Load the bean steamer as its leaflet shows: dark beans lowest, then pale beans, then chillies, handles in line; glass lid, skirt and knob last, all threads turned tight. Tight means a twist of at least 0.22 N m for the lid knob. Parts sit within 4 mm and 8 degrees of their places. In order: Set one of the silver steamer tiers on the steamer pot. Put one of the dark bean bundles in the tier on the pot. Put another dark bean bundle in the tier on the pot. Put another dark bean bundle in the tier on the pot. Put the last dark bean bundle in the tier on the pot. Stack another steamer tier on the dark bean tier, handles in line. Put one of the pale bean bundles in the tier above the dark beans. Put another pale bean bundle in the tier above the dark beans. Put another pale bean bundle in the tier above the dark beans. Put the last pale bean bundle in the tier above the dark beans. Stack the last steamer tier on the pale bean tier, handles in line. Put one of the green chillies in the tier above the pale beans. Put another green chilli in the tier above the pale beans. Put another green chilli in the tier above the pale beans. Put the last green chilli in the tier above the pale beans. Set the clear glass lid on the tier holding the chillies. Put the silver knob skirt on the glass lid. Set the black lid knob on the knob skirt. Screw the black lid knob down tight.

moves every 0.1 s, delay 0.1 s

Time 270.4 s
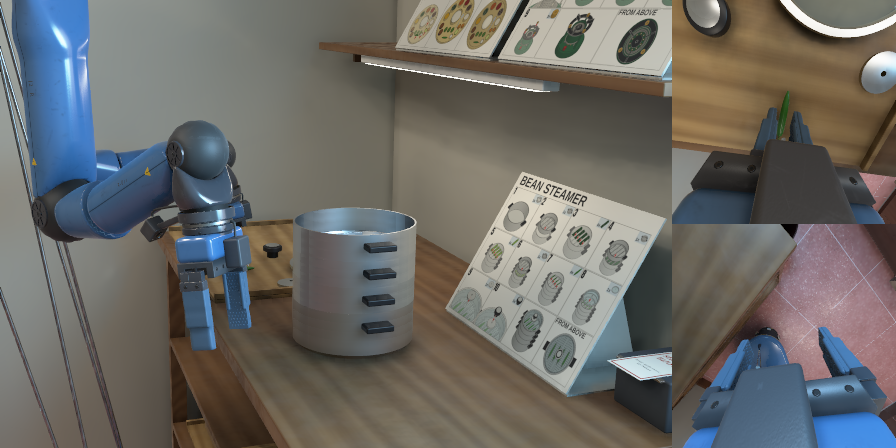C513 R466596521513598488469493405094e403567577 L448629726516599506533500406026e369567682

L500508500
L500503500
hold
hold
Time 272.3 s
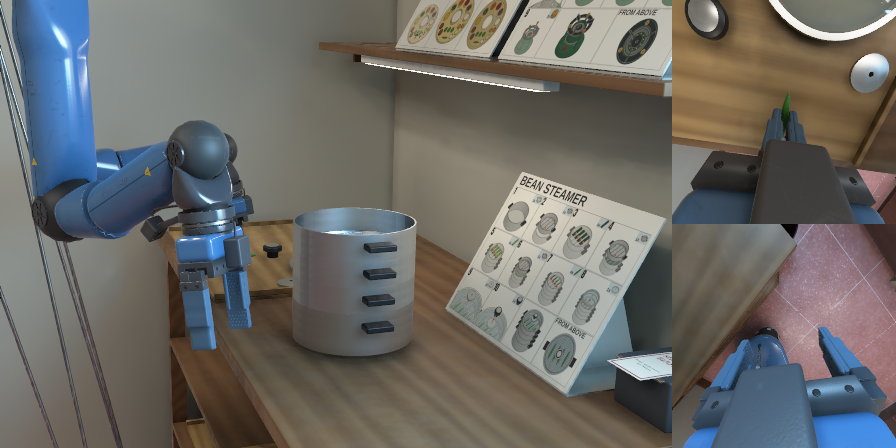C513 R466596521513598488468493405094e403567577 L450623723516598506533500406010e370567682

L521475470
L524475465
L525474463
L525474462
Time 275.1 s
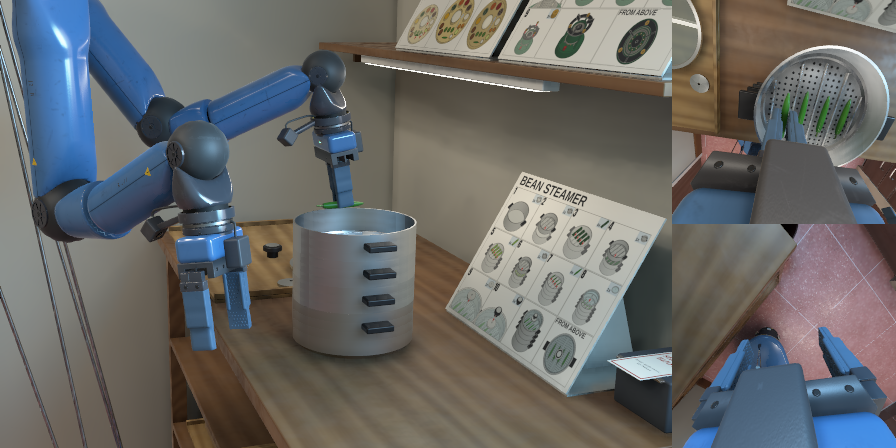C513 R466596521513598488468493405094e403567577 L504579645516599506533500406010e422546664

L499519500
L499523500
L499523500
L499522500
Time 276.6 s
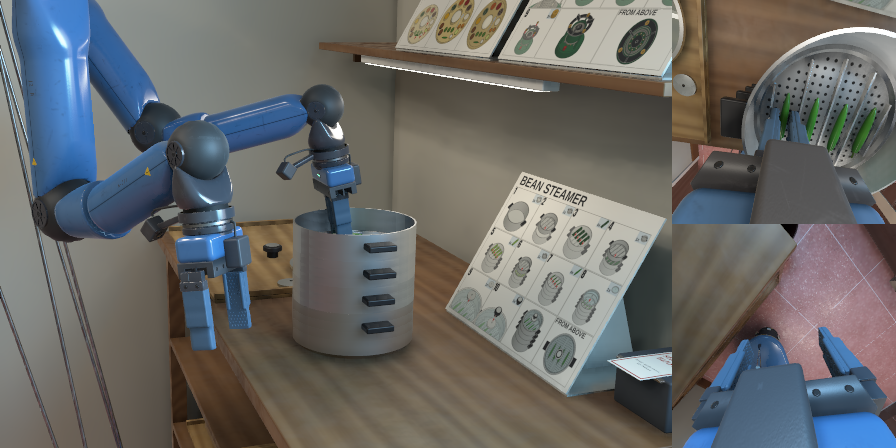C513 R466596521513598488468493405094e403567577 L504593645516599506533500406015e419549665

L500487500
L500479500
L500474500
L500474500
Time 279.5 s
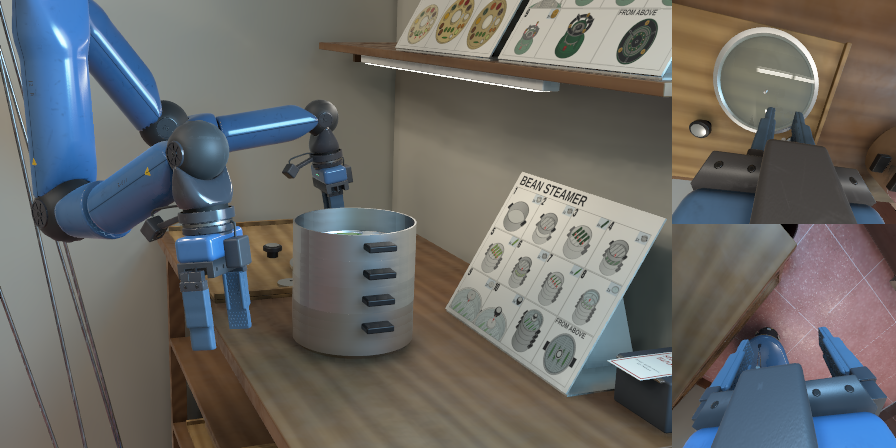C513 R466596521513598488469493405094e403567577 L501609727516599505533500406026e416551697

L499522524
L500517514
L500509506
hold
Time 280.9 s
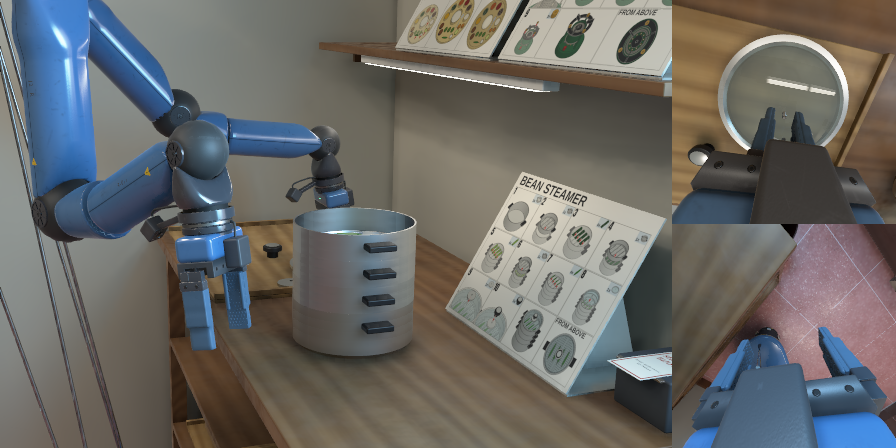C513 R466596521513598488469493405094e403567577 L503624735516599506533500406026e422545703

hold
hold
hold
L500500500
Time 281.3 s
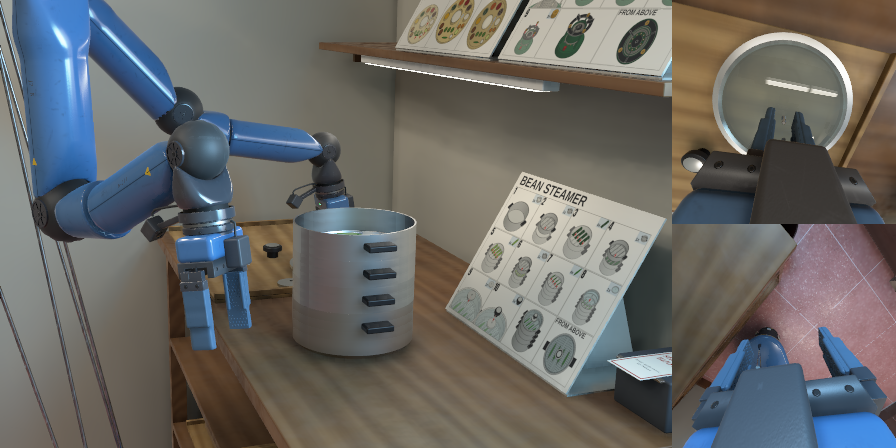C513 R466596521513598488469493405094e403567577 L503625735516599506533500406026e422545703

hold
hold
L500500500500501500474
hold
hold
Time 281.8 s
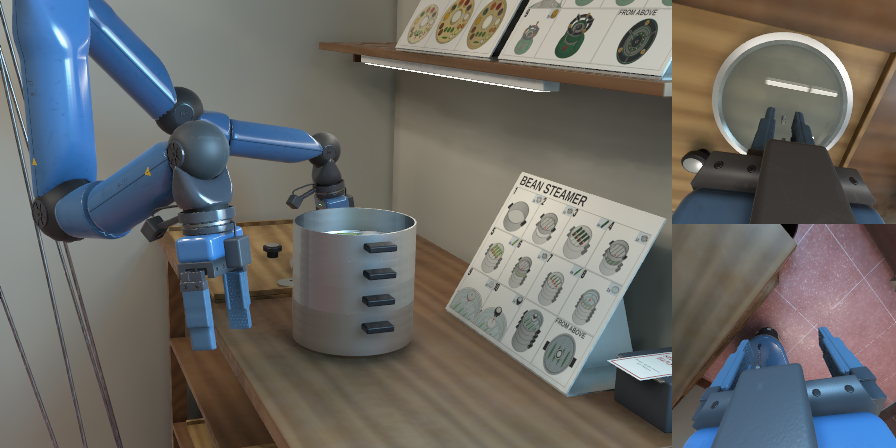C513 R466596521513598488469493405094e403567577 L503625735516599506532500405026e422545703

hold
hold
hold
L500497500
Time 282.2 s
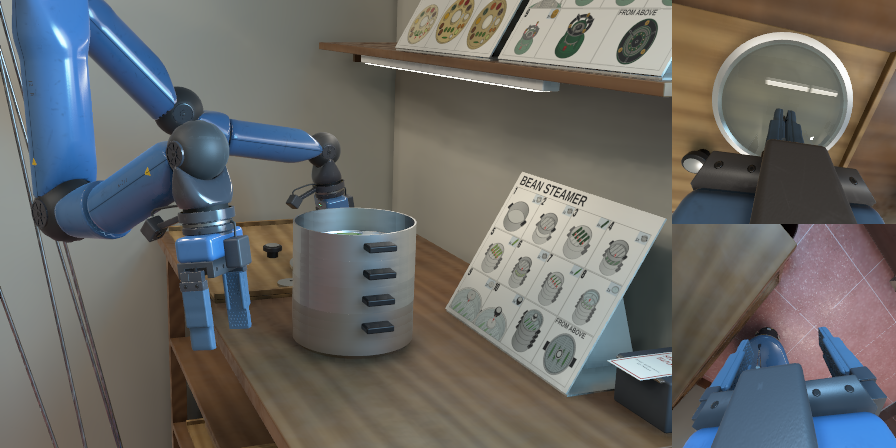C513 R466596521513598488469493405094e403567577 L503625735516599506532500405005e422545703

L500489500
L500478499
L500470493
L500466486
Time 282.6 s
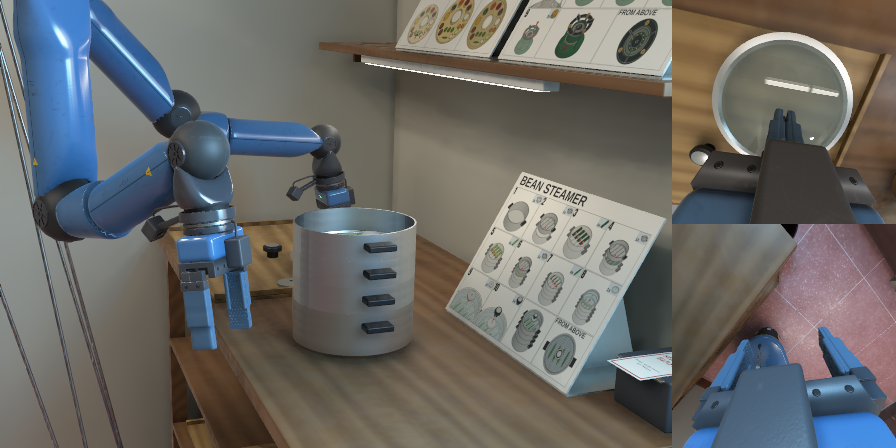C513 R466596521513598488469493405094e403567577 L503620735516599506532500405005e421546702

L501465480500499499500
L501465475500498500500
L501463469500498500500
L502461464500498500500
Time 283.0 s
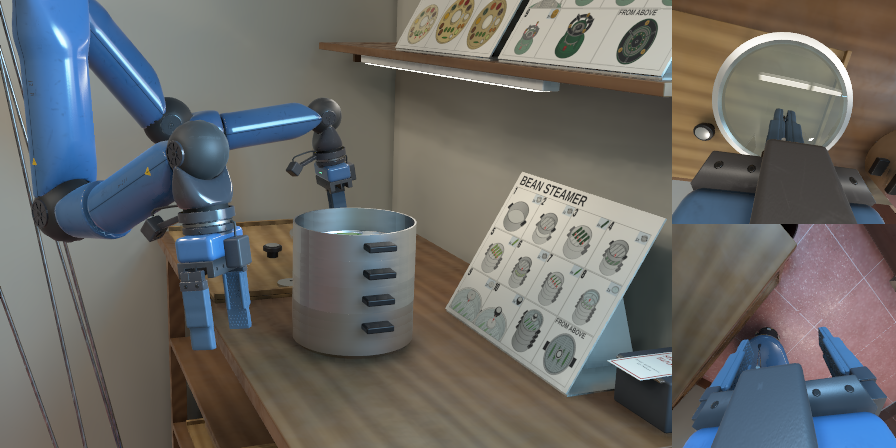C513 R466596521513598488468493405094e403567577 L503604725516598506534500406005e418550698

L502460463500498500500
L502460462
L502462460500498500500
L502464458
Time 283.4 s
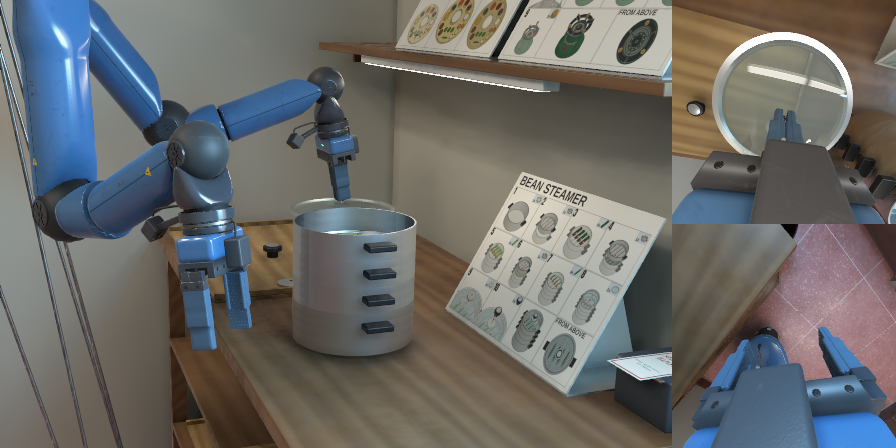C513 R466596521513598488468493405094e403567577 L504588709516598507536500407005e418551692

L503467456500498500500
L503470453500498499500
L503474451499498498500
L503478450499498498500
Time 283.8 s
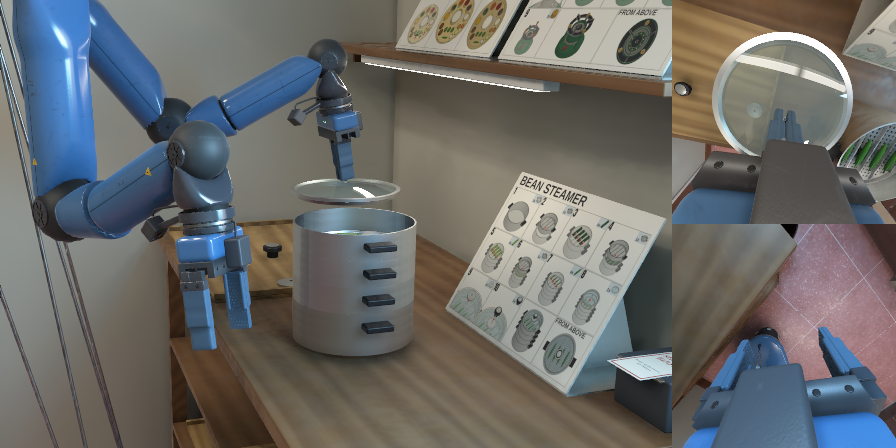C513 R466596521513598488468493405094e403567577 L506573687517598507540500408005e422548681

L503482449500498498500
L502486448500497498500
L502490446499497499500
L502494446499498500500
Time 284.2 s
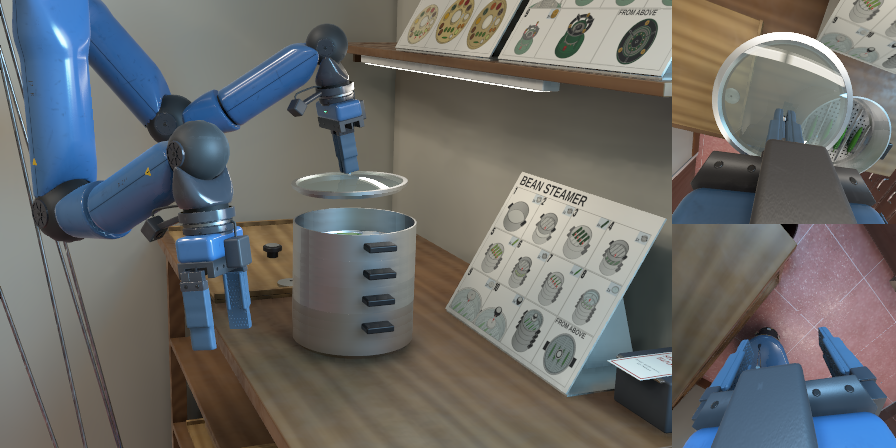C513 R466596521513598488468493405094e403567577 L507567664519598508544498410005e425545671

L502497447500498501500
L502498447500497502500
L501501450500497502500
L501504456500498501500
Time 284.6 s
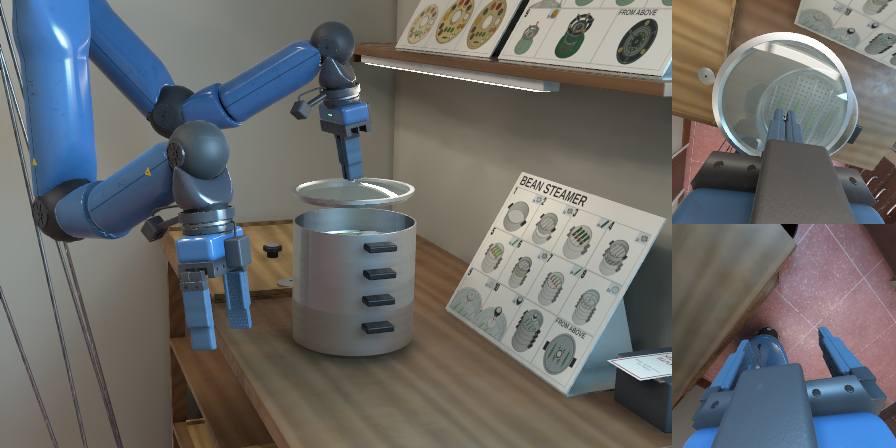C513 R466596521513598488468493405094e403567577 L508567640516598509548500412005e429540660

L501507468
L500509481
L499506492499500501500
hold
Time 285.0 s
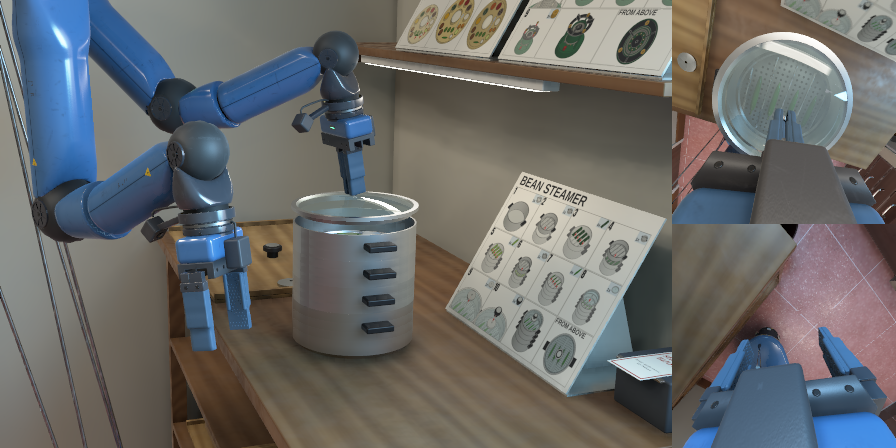C513 R466596521513598488469493405094e403567577 L509571630515598509548500412005e429537655

L500498501500500500500
hold
hold
hold
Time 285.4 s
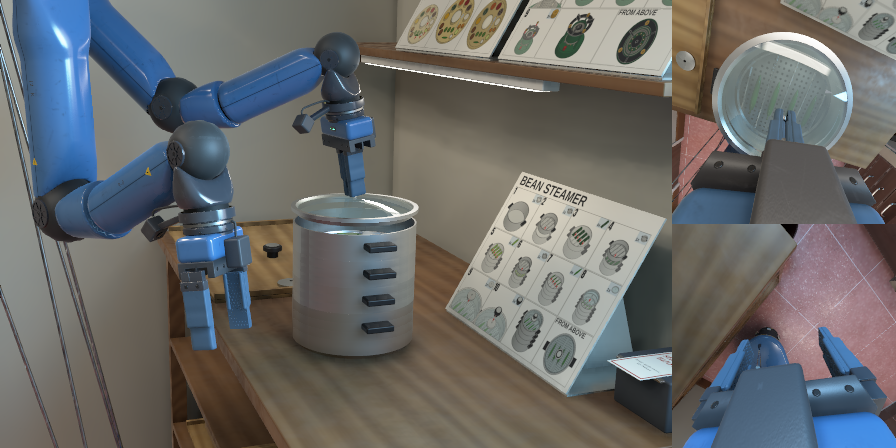C513 R466596521513598488469493405094e403567577 L509571631515599508549500413005e429537655

hold
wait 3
L499498501
hold
hold
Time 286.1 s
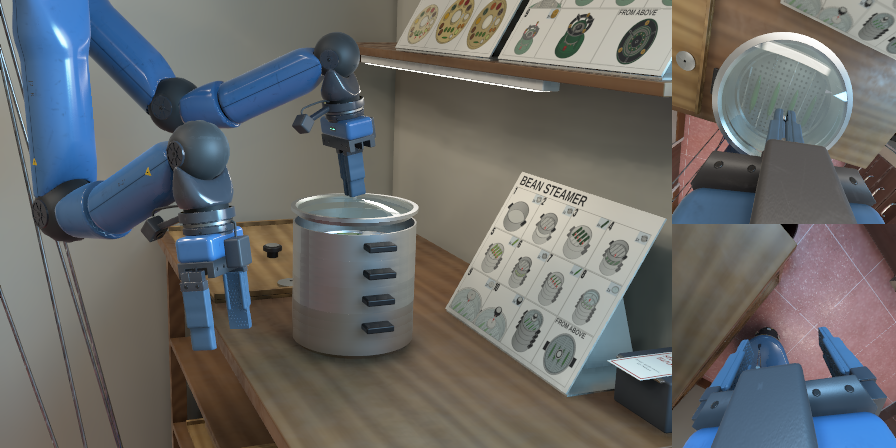C513 R466596521513598488469493405094e403567577 L509571631515599508548500413005e429537655

hold
L500502500
L500505500
L499506500
L499506500
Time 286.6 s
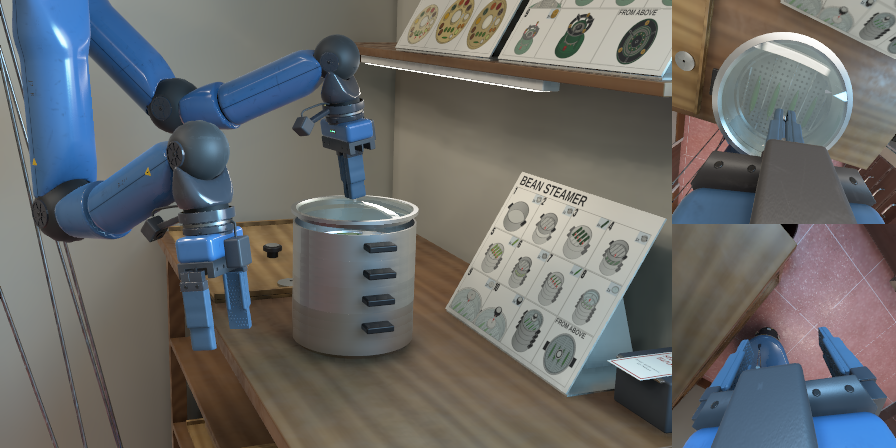C513 R466596521513598488469493405094e403567577 L509573631515599508548500413005e429537655

L499506500
L499505500
hold
hold
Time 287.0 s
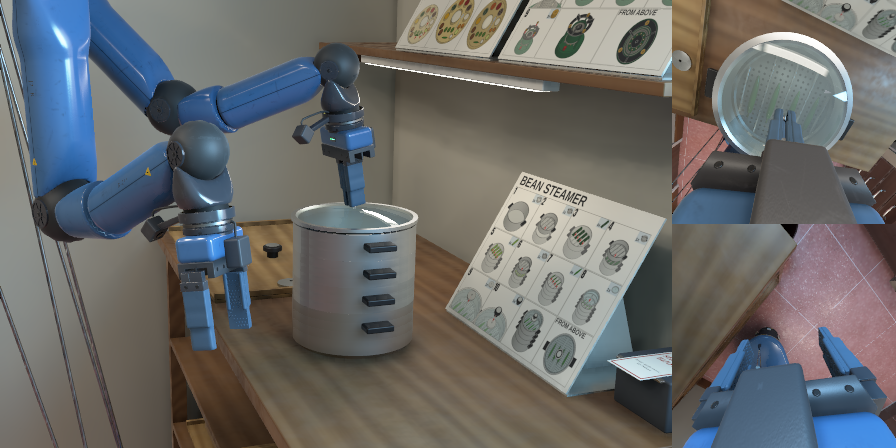C513 R466596521513598488469493405094e403567577 L509576631515599508548500413005e428538655

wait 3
L499500501500500500540
L499500501500500500540
L499499501500500500540
L500498500500500500540
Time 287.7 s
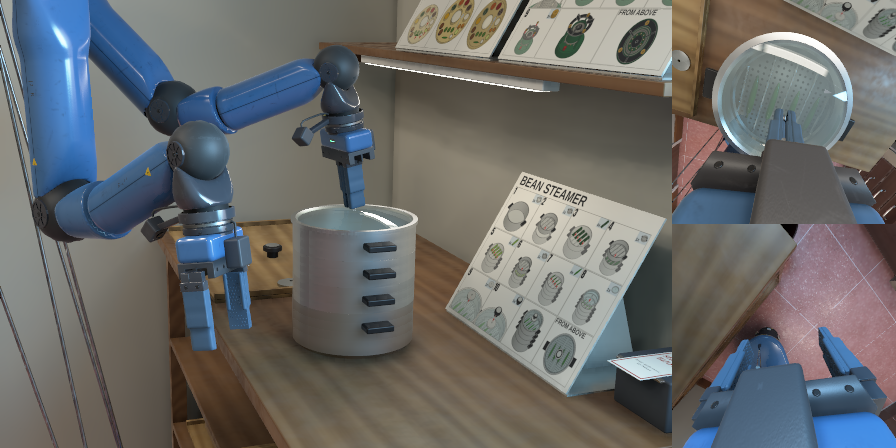C513 R466596521513598488468493405094e403567577 L509576631515599508548500412005e428538655

L500499500500500500540
L499500500500500500540
L499500500500500500530
hold
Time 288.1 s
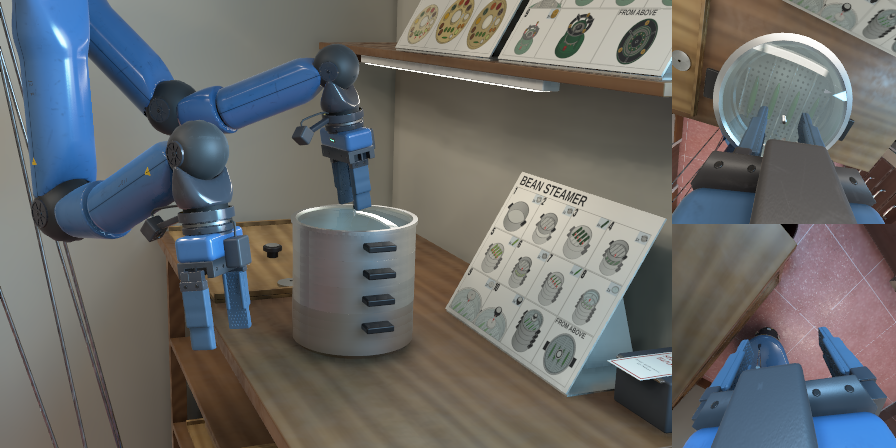C513 R466596521513598488469493405094e403567577 L509576631515599508548500413052e428538655

hold
hold
L500494500
L500483501500500499500
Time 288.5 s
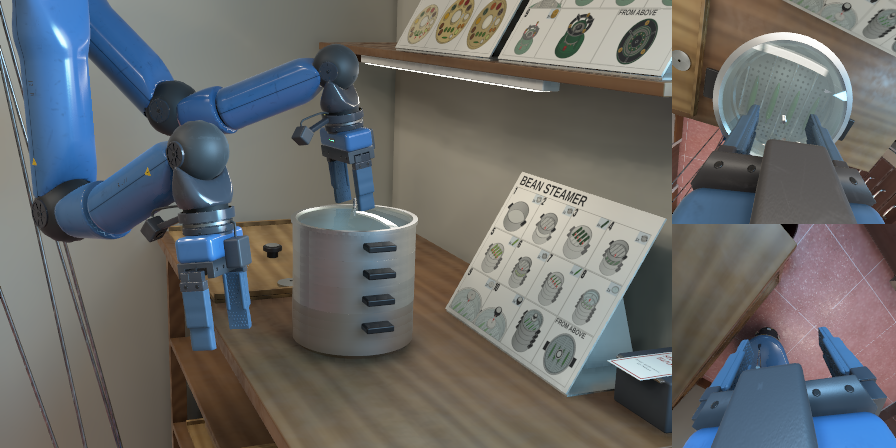C513 R466596521513598488469493405094e403567577 L509576631515599508548500413068e428538655

L498479507499499497500
L494484517498498494500
L490492528496493493500
L486498536495487495500
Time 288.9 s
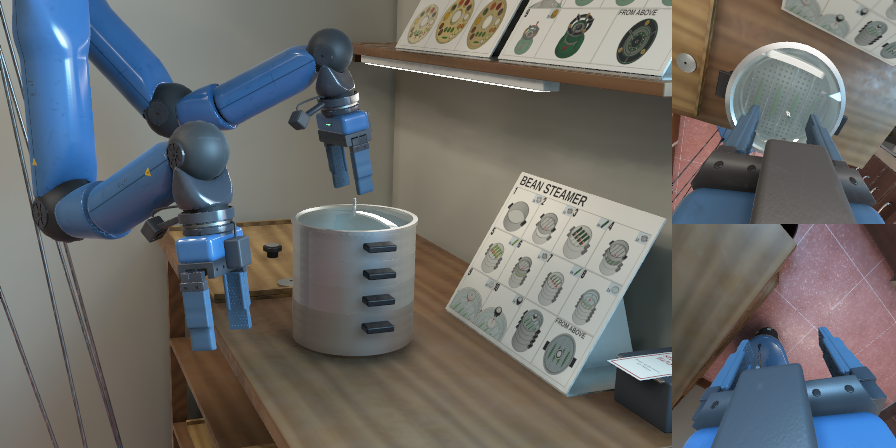C513 R466596521513598488469493405094e403567577 L507569634520598507549496413068e426541657

L483504542495484498500
L482509547496483500500
L481514548497484501500
L481520547497484502500
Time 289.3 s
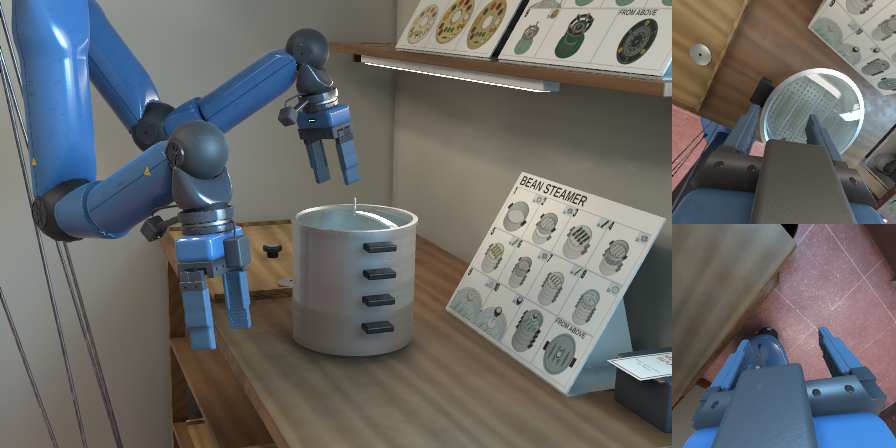C513 R466596521513598488469493405094e403567577 L500570652523597505567487427068e418550667

L481525545497485503500
L481530543498487504500
L482534540498488506500
L483538537498488508500
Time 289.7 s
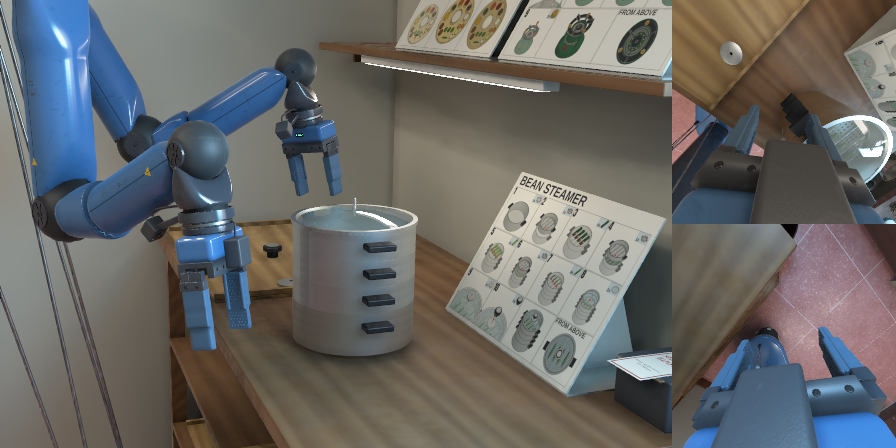C513 R466596521513598488469493405094e403567577 L492581672518598505582488444068e409557677

L484540534498488508500
L485542533498489508500
L485543532498489507500
L486543530497487505500
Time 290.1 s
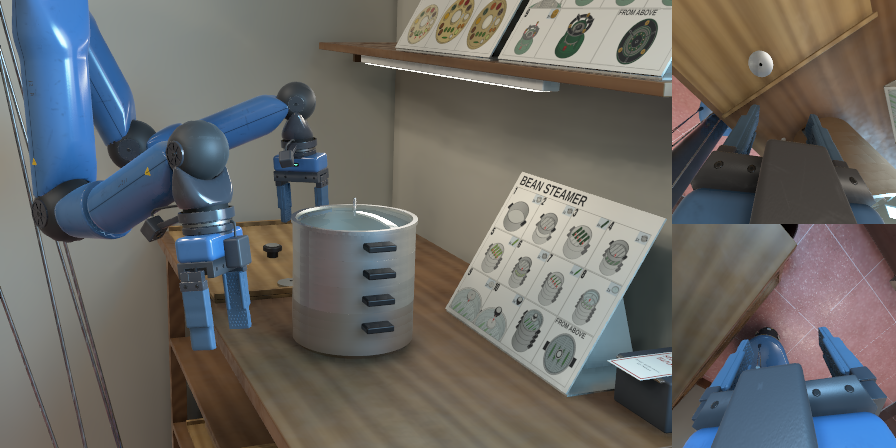C513 R466596521513598488469493405094e403567577 L484599688505600503592496461068e404559682

L488541527498488502500
L490538524499492501500
L492533518499496500500
L495526511
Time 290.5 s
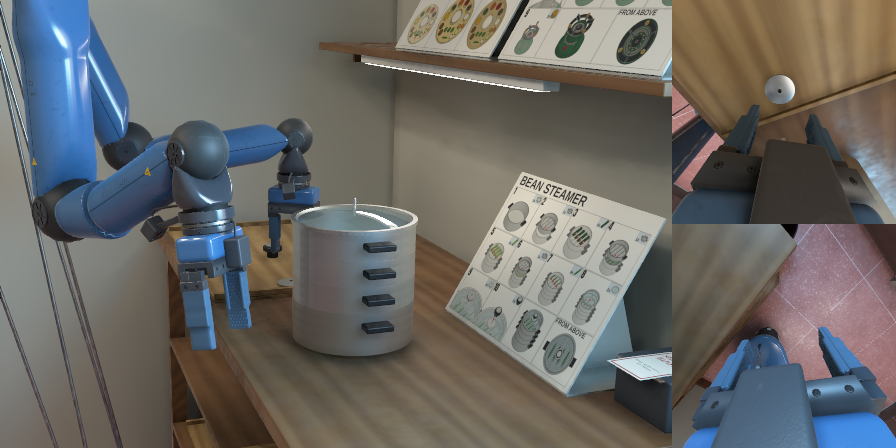C513 R466596521513598488469493405094e403567577 L479617700500600500597500476068e400561686

L497516505
L499506502501500500500
hold
hold
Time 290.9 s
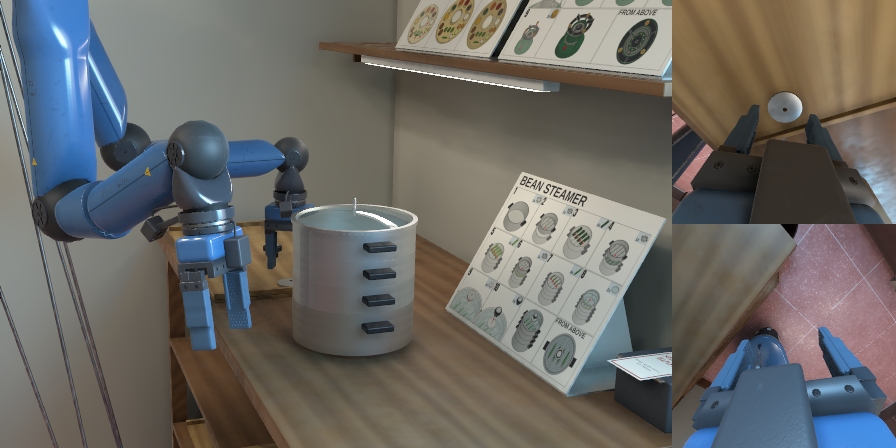C513 R466596521513598488469493405094e403567577 L477625703500600500597500477068e399561687

hold
hold
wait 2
L500508500
L501516500
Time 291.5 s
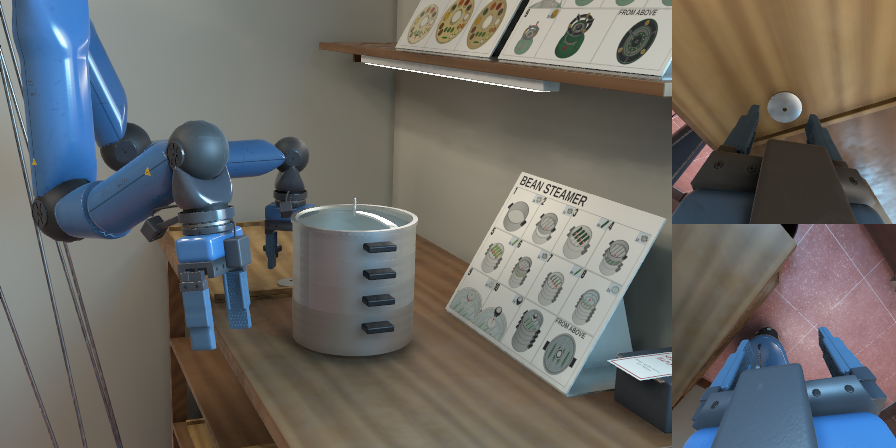C513 R466596521513598488469493405094e403567577 L478625703500600500597500477068e399561687

L501518501
L500516500
L499510500
hold
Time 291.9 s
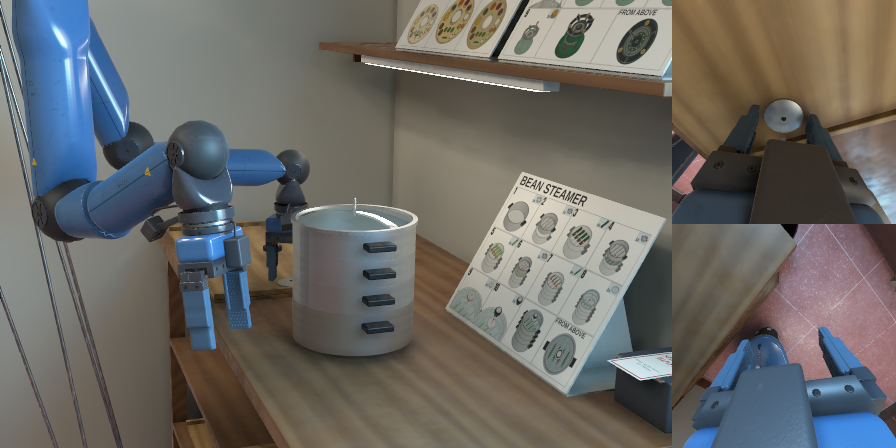C513 R466596521513598488469493405094e403567577 L478632703500600500597500477068e400561688

hold
hold
hold
L500500500500500500479
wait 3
L500499500
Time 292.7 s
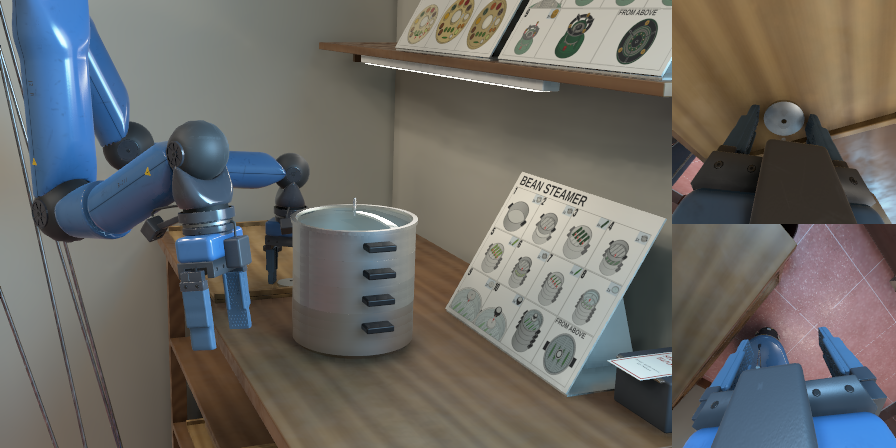C513 R466596521513598488469493405094e403567577 L478633703500600500597500477068e400561688

hold
L500498500
L500489500500500500492
L500479499
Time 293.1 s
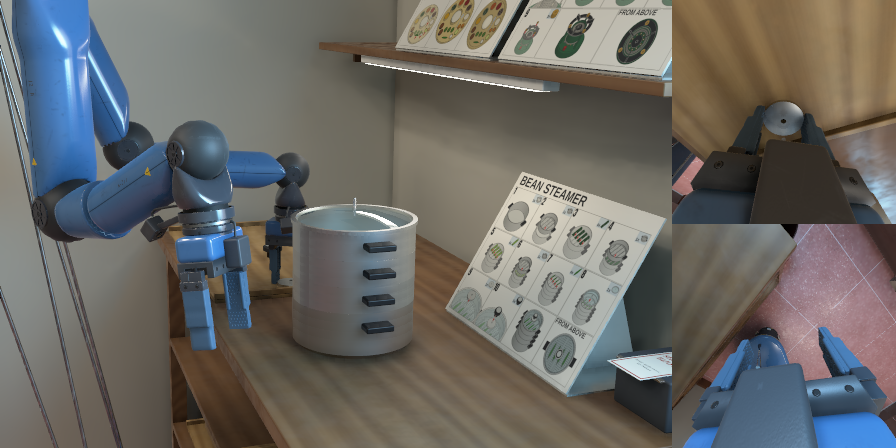C513 R466596521513598488469493405094e403567577 L478632703500600500597500477054e400561687

L502472494
L505468488
L508465482500499500500
L510463477500498500500
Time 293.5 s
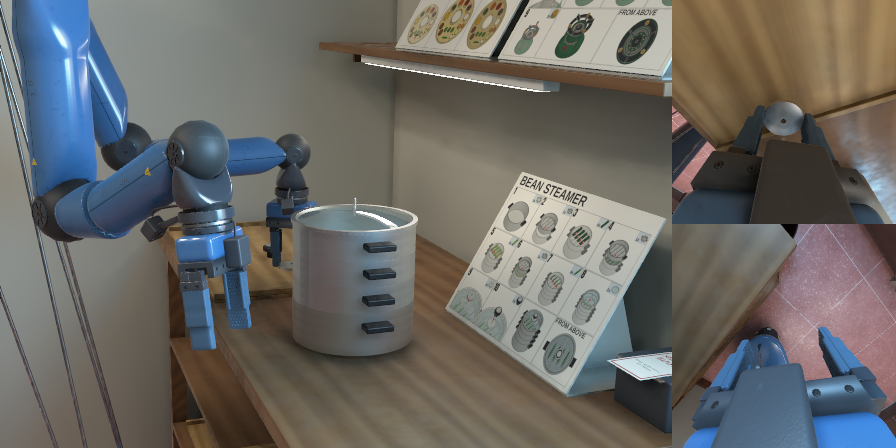C513 R466596521513598488468493405094e403567577 L479621701500600500597500477054e400561687

L512460473500498499500
L513458470499498498500
L514458468499497496500
L514459467499497494500
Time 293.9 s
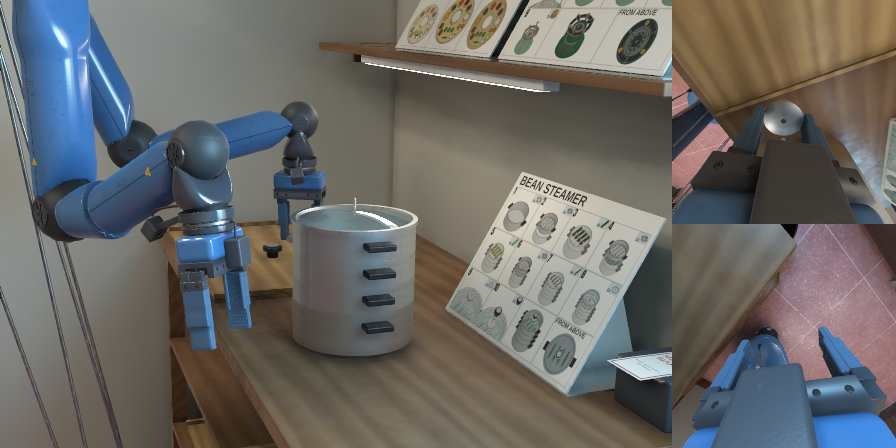C513 R466596521513598488468493405094e403567577 L484604689502600500598498480054e404559683

L516459466499498493500
L517461465499498492500
L517464463498498493500
L517467460497498495500
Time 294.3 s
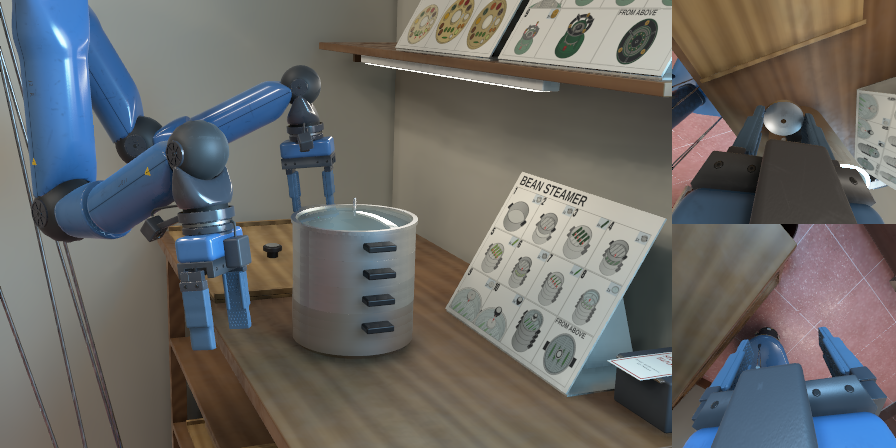C513 R466596521513598488468493405094e403567577 L491586674513599500598487484054e409557678

L519470457497497497500
L519474456498497498500
L519479454498497500500
L519484452498497502500
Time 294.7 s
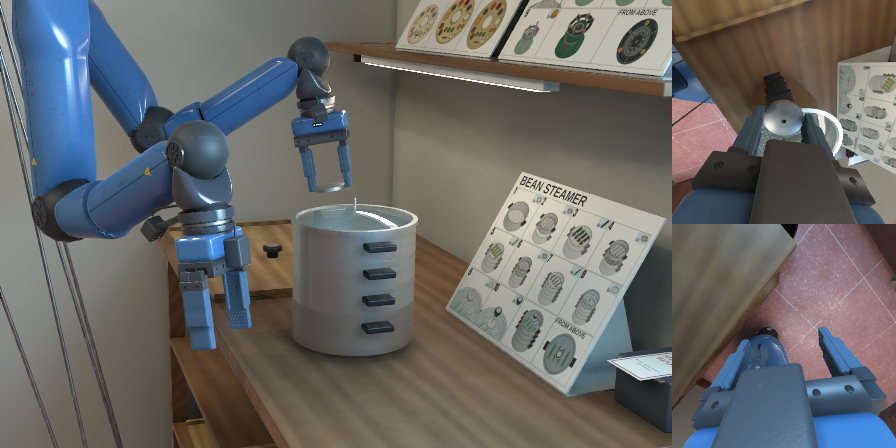C513 R466596521513598488468493405094e403567577 L500572653518598497598481489054e421548668

L517489454500496508500
L514495459502497512500
L510501470503498511500
L506507482502499508500
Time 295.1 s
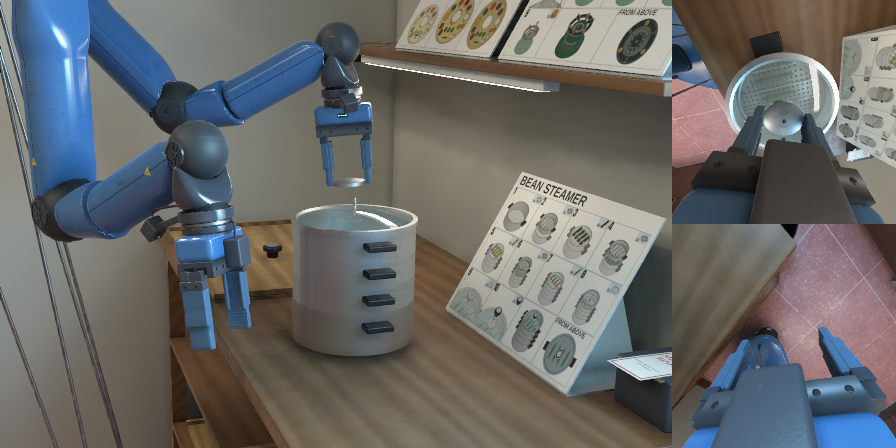C513 R466596521513598488468493405094e403567577 L507568636507600498600493494054e431537660

L502506493
hold
L499499501
hold
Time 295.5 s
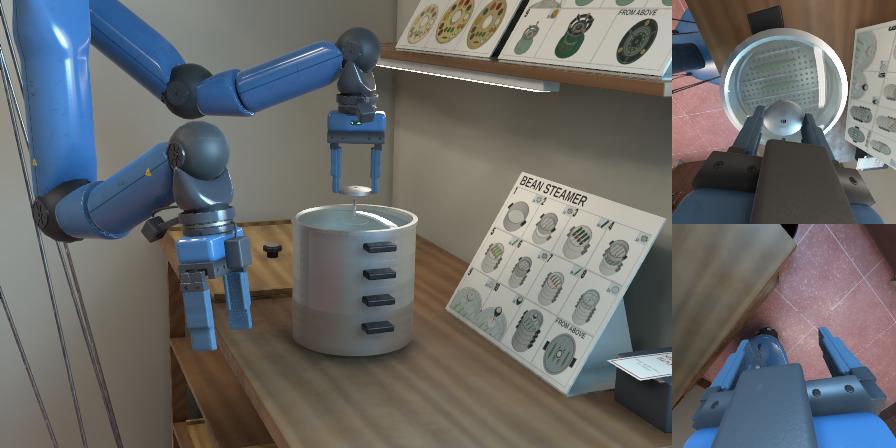C513 R466596521513598488469493405094e403567577 L509570631500600500600500495054e435531657

hold
hold
hold
hold
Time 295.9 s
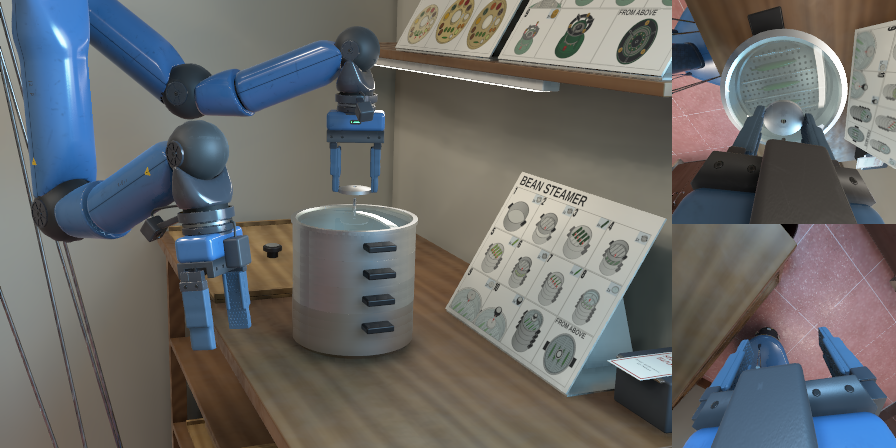C513 R466596521513598488469493405094e403567577 L509570631500600500600500495054e435531657

hold
L499501500
L499504500
L499505500
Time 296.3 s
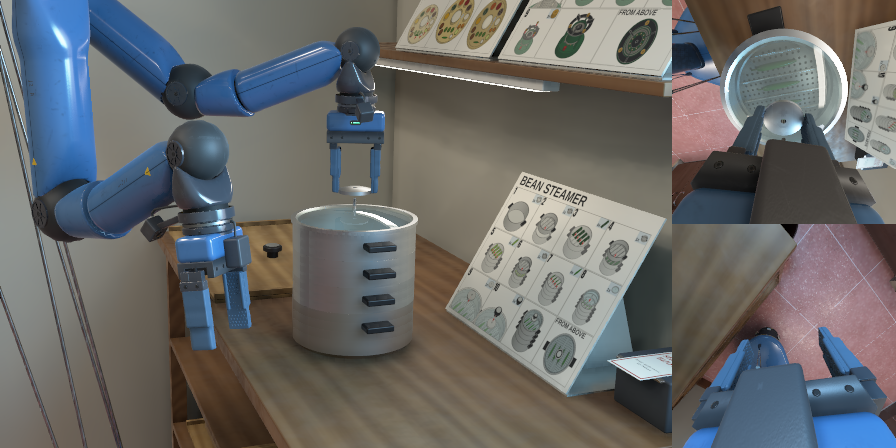C513 R466596521513598488469493405094e403567577 L508571631500600500600500495054e435531657

L500505500
L500505500
L500505500
L500505500
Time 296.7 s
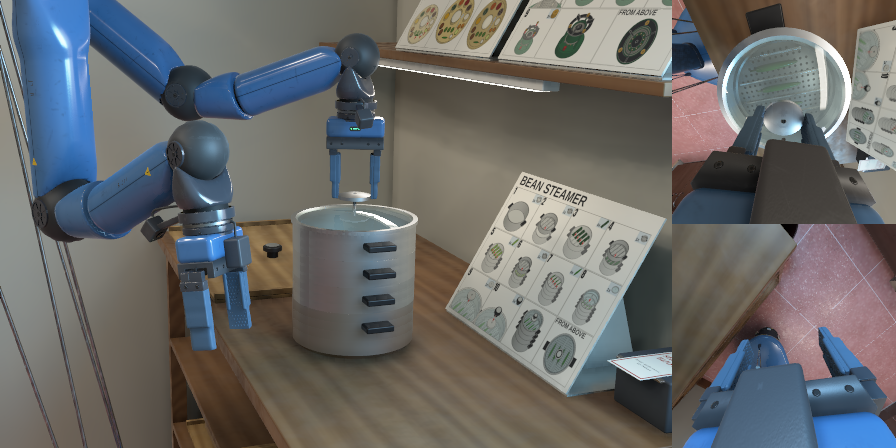C513 R466596521513598488469493405094e403567577 L508573631500600500600500495054e435532657

L500505500
L500505500
L500505500
L500505500
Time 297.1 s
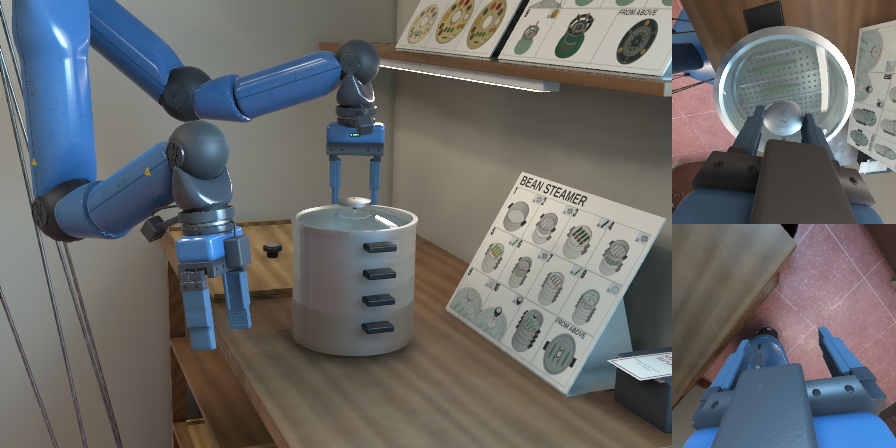C513 R466596521513598488469493405094e403567577 L508576631500600500600500495054e434532657

L499505500
L499503500
hold
hold
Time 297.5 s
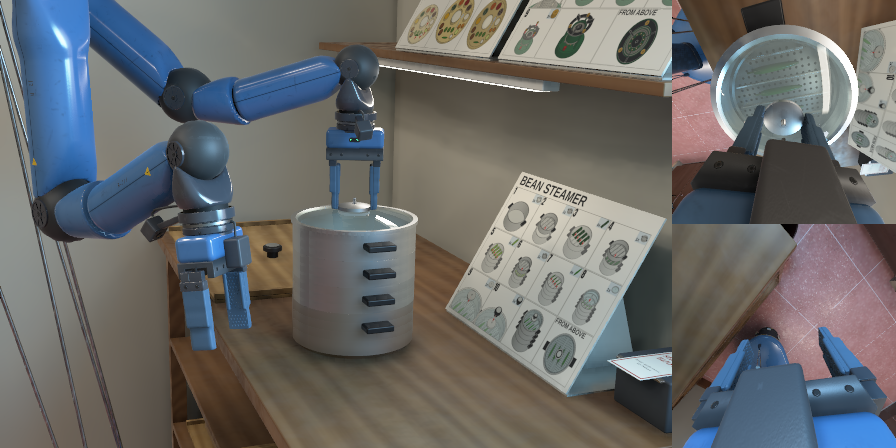C513 R466596521513598488469493405094e403567577 L508577631500600500600500495054e434533657

L500500500500500500510
hold
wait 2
L500495501
L500485501
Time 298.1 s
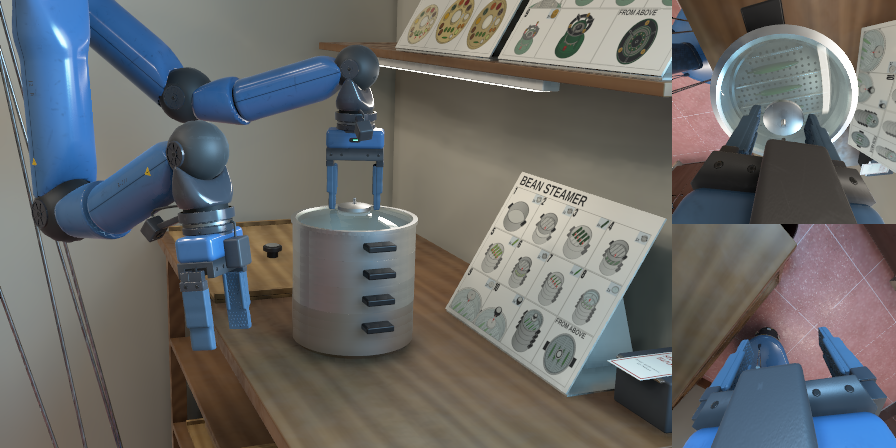C513 R466596521513598488469493405094e403567577 L508577631500600500600500495064e434533657

L499480505499500498500
L496484515498498493500
L492493528498496491500
L487503540498493493500
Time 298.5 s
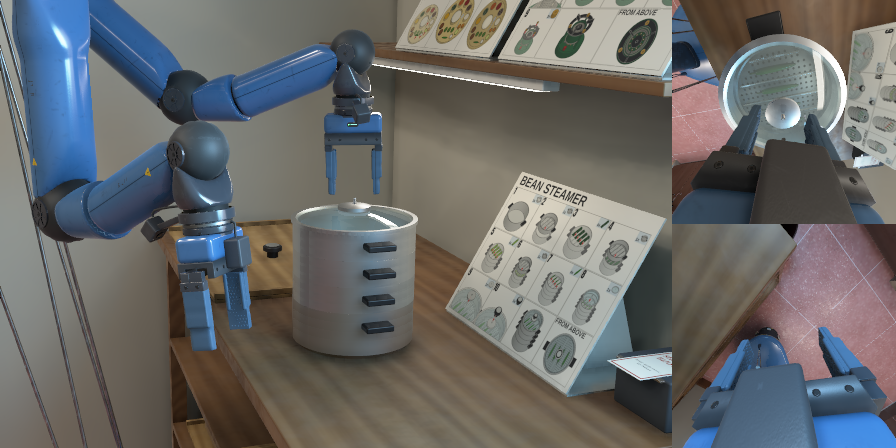C513 R466596521513598488469493405094e403567577 L507570635507600498600493497064e430539661

L485511548498492496500
L484515549499493498500
L484516548501494499500
L484518547501495500500
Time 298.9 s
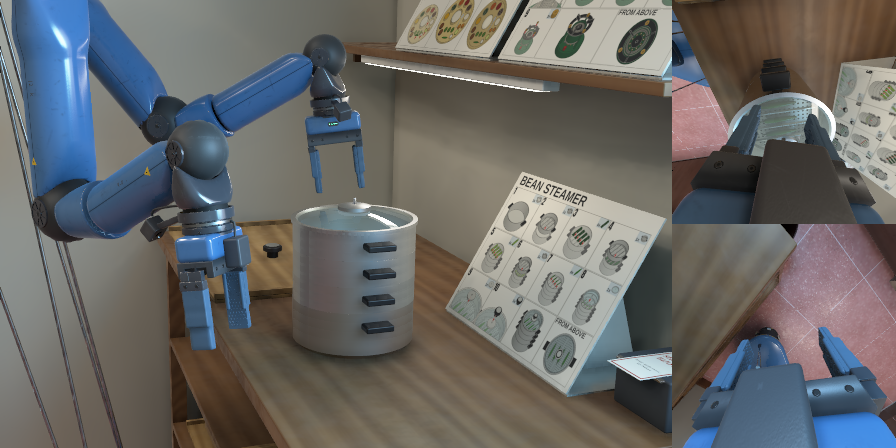C513 R466596521513598488469493405094e403567577 L501574653513599497599487507064e422548670

L483519547501494501500
L483519547501491502500
L483518547501490503500
L483519547500490503500
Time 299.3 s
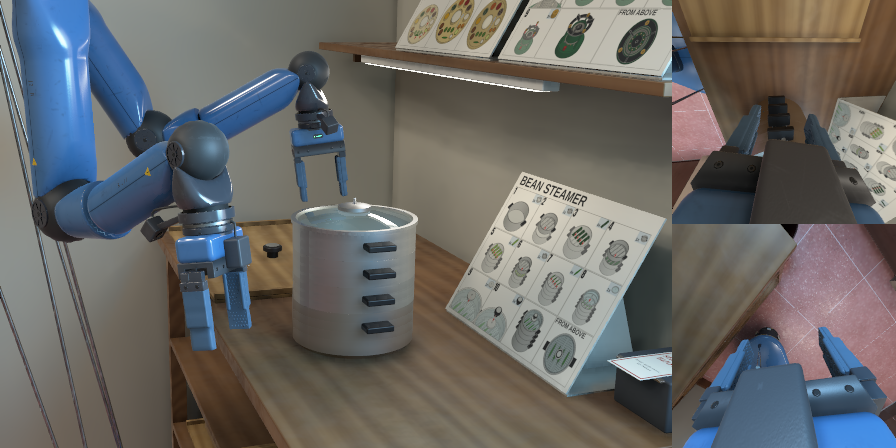C513 R466596521513598488469493405094e403567577 L494582674513599499598488517064e413555678

L483520547500491504500
L483519547500492505500
L483519546500492505500
L483520546500492505500
